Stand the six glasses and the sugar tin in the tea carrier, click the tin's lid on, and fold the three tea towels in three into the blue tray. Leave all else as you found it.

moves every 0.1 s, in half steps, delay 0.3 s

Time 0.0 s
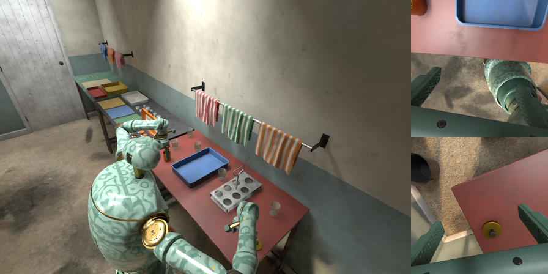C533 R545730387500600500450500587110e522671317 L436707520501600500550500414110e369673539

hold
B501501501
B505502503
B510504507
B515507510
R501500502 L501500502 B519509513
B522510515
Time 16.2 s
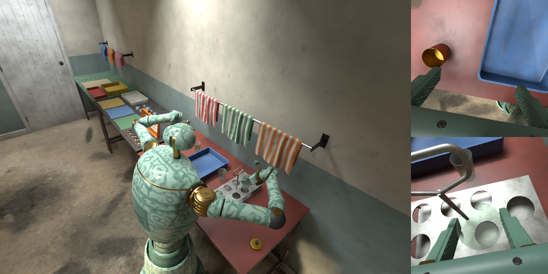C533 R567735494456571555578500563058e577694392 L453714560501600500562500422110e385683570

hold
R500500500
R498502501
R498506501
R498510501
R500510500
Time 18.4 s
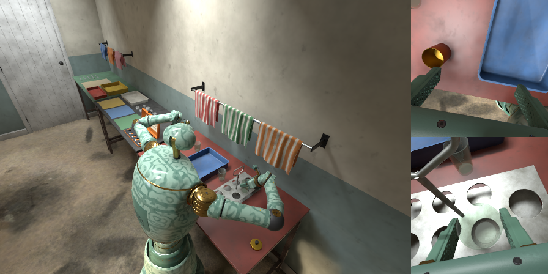C533 R567745495456571555578500562058e577698393 L453714560501600500562499422110e385683570

R498510501
R500510500
R499510498
R499510498
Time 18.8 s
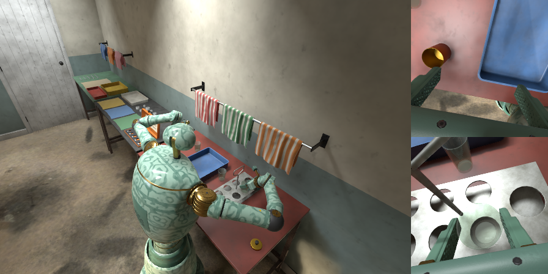C533 R567748495456571555578500562058e577700393 L453714560501600500562499422110e385683570

R499510498
R500508500
R500498500
hold
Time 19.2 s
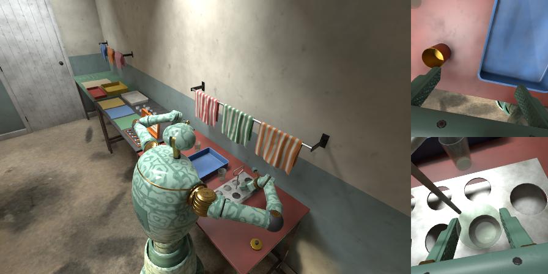C533 R567750495456571555578500562058e577701393 L453714560501600500562499422110e385683570

hold
R498498499
hold
hold
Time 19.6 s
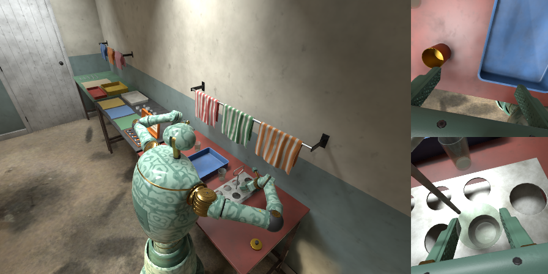C533 R567750495456571555578500562058e577701393 L453714560501600500562499422110e385683570

R500500500500500500514
hold
hold
hold
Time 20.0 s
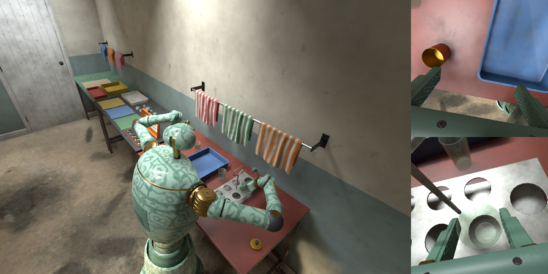C533 R567750495456571555578500562058e577701393 L453714560501600500562499422110e385683570

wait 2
R501492496
R504484493
R507470490
R510460485
R513446481500502500500
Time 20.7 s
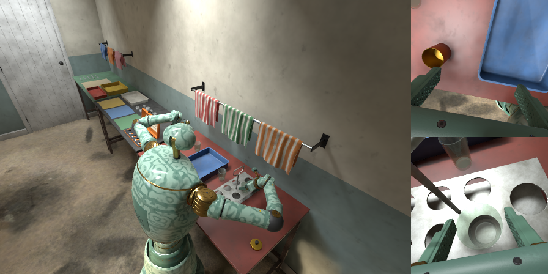C533 R567750494456571555578500562072e577701393 L453714560501600500562499422110e385683570

R514436483500506500500
R511426488500514500500
R507418494500520500500
R500410500500528500500
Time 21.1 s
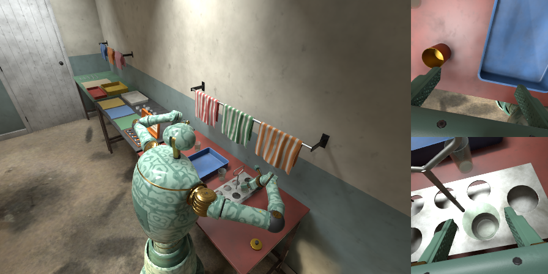C533 R569742492456571555579500562072e576697390 L453714560501600500562499422110e385683570

R497404505500534500500
R492406509502536499500
R489412512502536499503e496458495
R480430523500536500500
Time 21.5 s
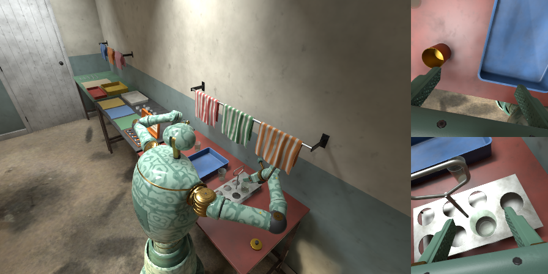C533 R571724490465571561587500550072e576691385 L453714560501600500562499422110e385683570

R466448535500536500503
R452468550501536502500
R440482559502536501500
R435492563502536499500
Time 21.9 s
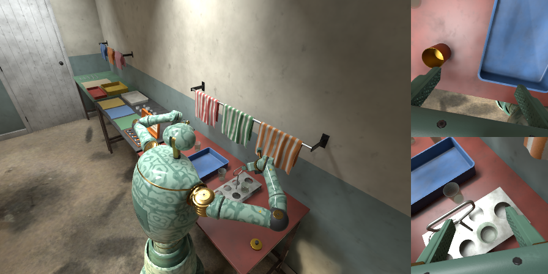C533 R568706493483571568597500525075e575683384 L453714560501600500562500422110e385683570

R434494565500536500503
R432494566500538500500
R433498563500538500500
R439506555502536499500
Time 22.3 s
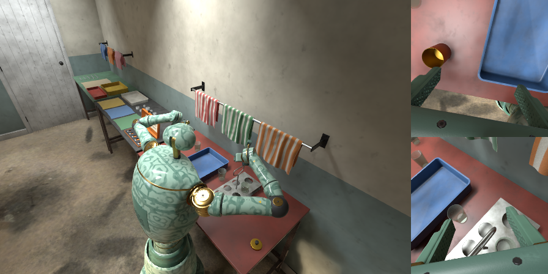C533 R557702505501571571600500499077e577676397 L453714560501600500562500422110e385683570

R445518547502536501500e467460608
R456536536502538501500e464472598
R465552523500536500500
R474568512500534500500
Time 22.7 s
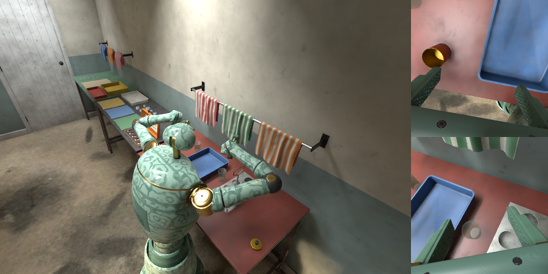C533 R543702518520571568596500473080e575667422 L453714560501600500562500422110e385683570

R481576506500534500500
R484584501500528500500e463500565
R485588498500520500500e460488556
R490580495500512500500e465490544
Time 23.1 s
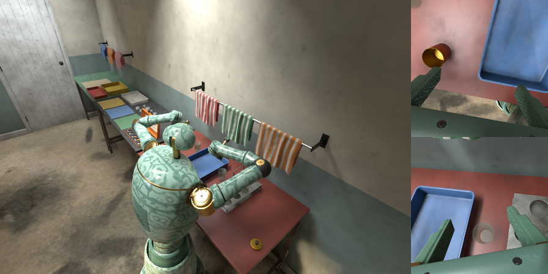C533 R535713524537571561585500448080e568664441 L453714560501600500562500422110e385683570

R493570492500506500500e474496533
R496552493e478500525
R496534495e489500514
R498516499
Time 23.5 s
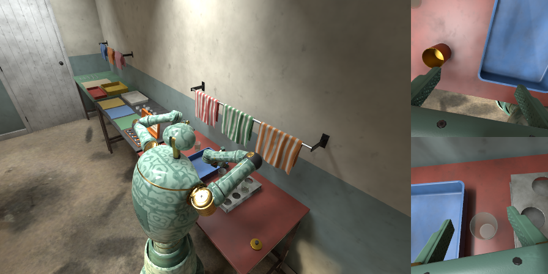C533 R533731524546570554576500435080e560664453 L453714560501600500562500422110e385683570

hold
hold
R499498498
R499500498498500501497
